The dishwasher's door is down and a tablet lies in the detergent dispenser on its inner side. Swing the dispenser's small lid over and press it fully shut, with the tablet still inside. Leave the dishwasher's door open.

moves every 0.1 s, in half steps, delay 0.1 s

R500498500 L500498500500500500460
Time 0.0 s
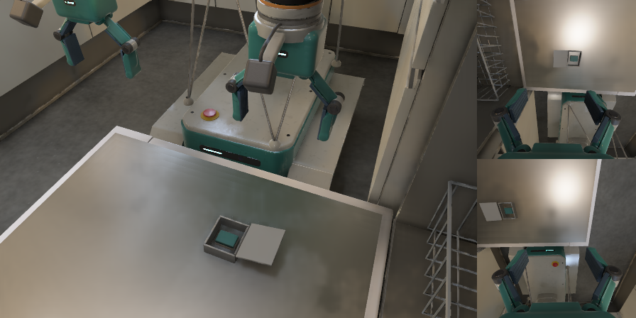C543 R446573379500600500408500538096e433452414 L511573343500600500408500538096e541455370

L504506509500502494460
L508520521498506485460
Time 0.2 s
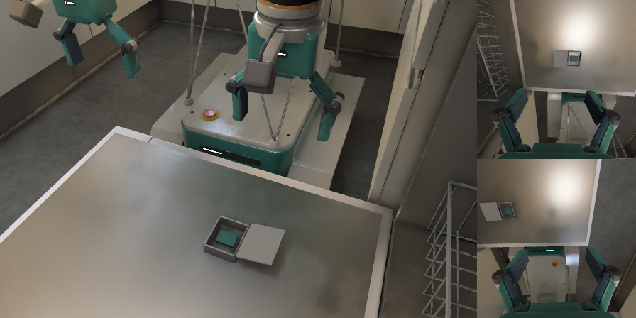C543 R446573379500600500408500538096e433452414 L511574343502600500408502539094e541455370

L513534527494510477460
L517542526489514472460
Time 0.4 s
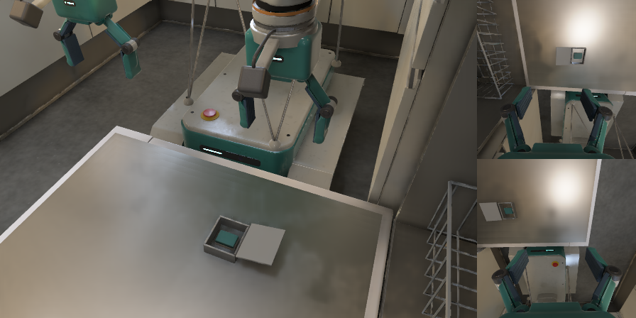C543 R446573379500600500408500538096e433452414 L513578346510599498410510542071e537458370

L519546520483514472460
L517546513478514475460
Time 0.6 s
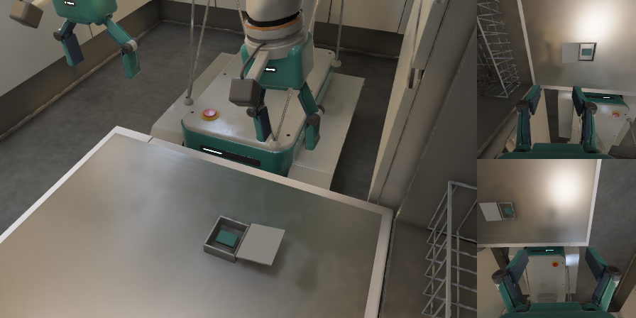C543 R446573379500600500408500538096e433452414 L515584349522597489415525547035e533463370

L517546507473514479460
L515548500469512485472
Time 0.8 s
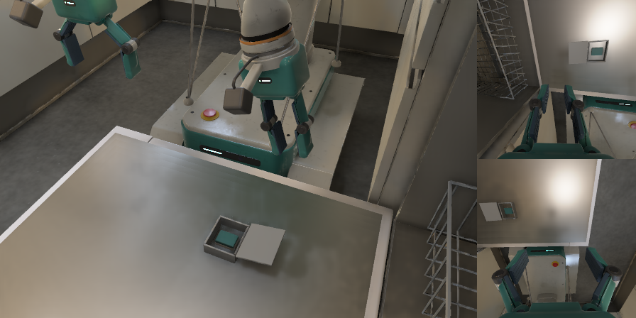C543 R446573379500600500408500538096e433452414 L517589350528594481419533548013e530468370

L511550497468510495500
L511554499468508503500
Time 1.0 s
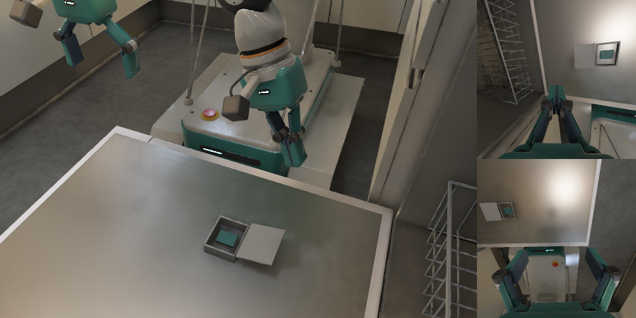C543 R446573379500600500408500538096e433452414 L518594349529591469422541547000e528475371

L507556506469506512500
L502558513473504521500
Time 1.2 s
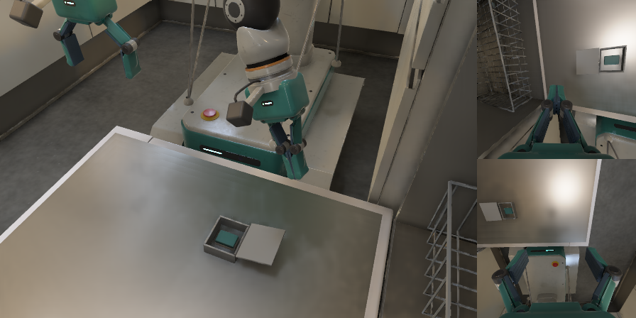C543 R446573379500600500408500538096e433452414 L519601350525587459421544544000e529482370

L496556522479502527500
L492550529485498531500
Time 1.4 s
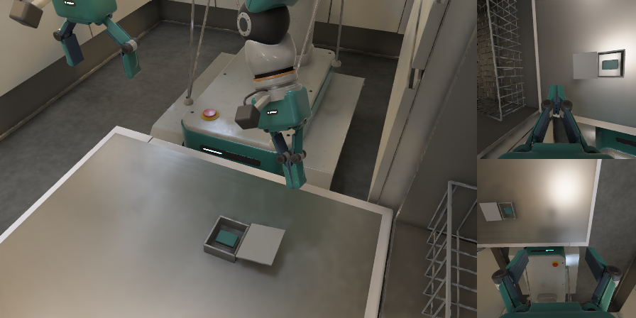C543 R446573379500600500408500538096e433452414 L519608352516586451418539541000e532490370

L490538528488498528500
L489526524493498523500
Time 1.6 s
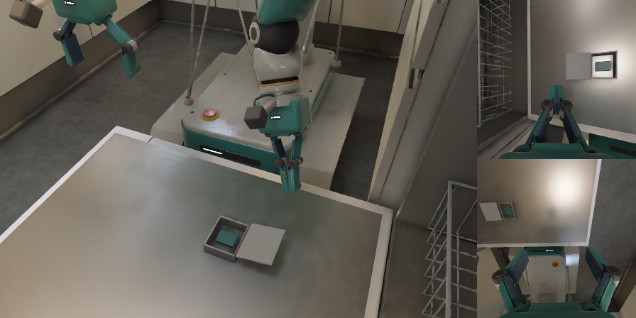C543 R446573379500600500408500538096e433452414 L517612355508585447413532538000e534496371

L491516516497498516500
L497508512497500510500
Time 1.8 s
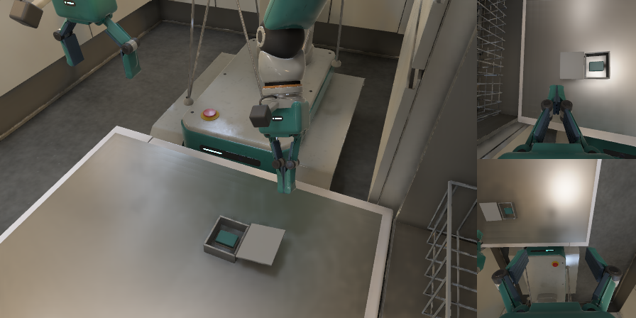C543 R446573379500600500408500538096e433452414 L516615357502584446411526537000e536498371

hold
L499498502499500502500
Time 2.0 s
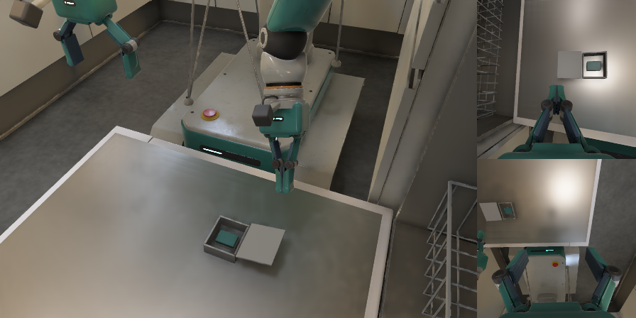C543 R446573379500600500408500538096e433452414 L516615358501584446411525537000e537500371

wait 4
L500496500
L502494501
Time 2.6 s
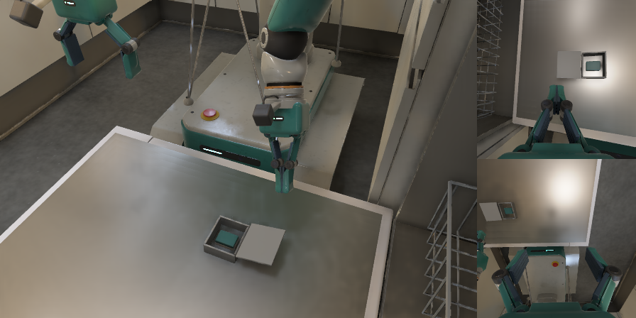C543 R446573379500600500408500538096e433452414 L516615358501584446411525537000e537499371

hold
hold
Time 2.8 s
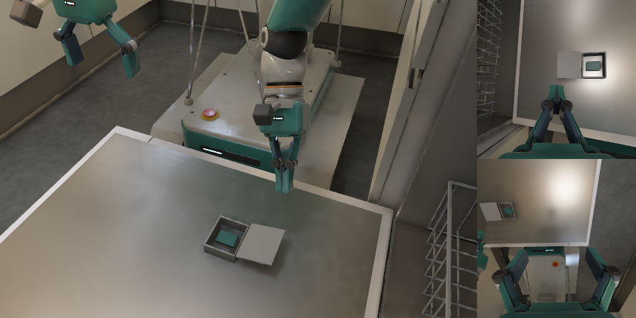C543 R446573379500600500408500538096e433452414 L516615358501584446411525537000e537499371

L498500499
L497518497
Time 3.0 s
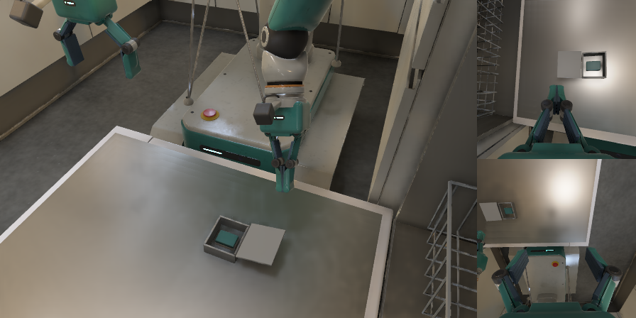C543 R446573379500600500408500538096e433452414 L516615358501584446411525537000e537499371

L493540494
L493560494
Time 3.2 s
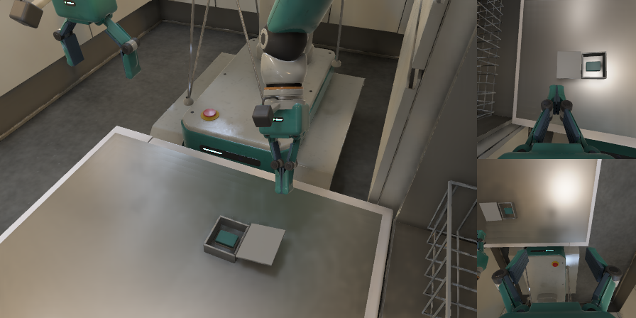C543 R446573379500600500408500538096e433452414 L516618357501584446411525537000e537503373

L492570491
L494566492
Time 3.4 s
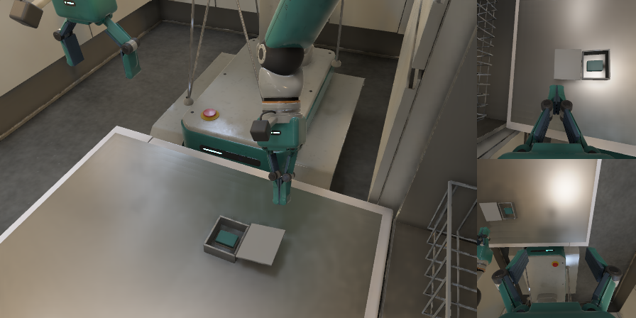C543 R446573379500600500408500538096e433452414 L515625356501584446411525537000e536511376

L496552493
L495534490
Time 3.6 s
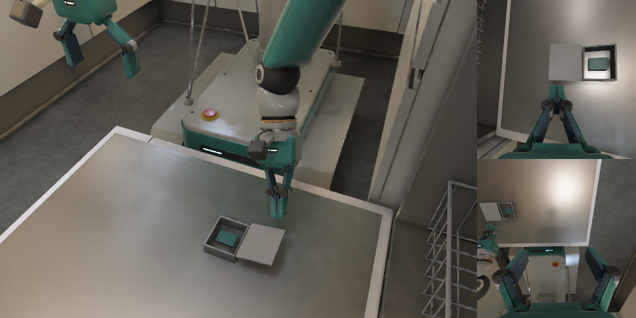C543 R446573379500600500408500538096e433452414 L514634355501584446411525537000e536517379

L494520486
L494508486
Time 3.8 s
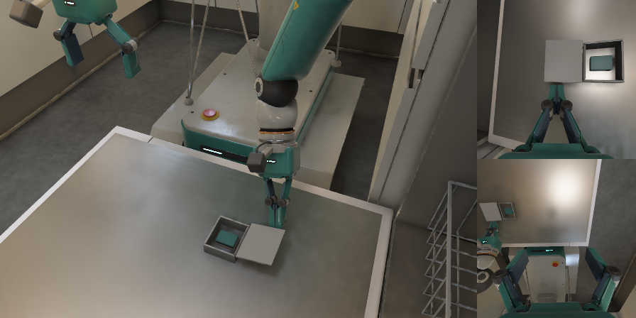C543 R446573379500600500408500538096e433452414 L513637353501584446411525537000e536520381

L493498488
L496484493
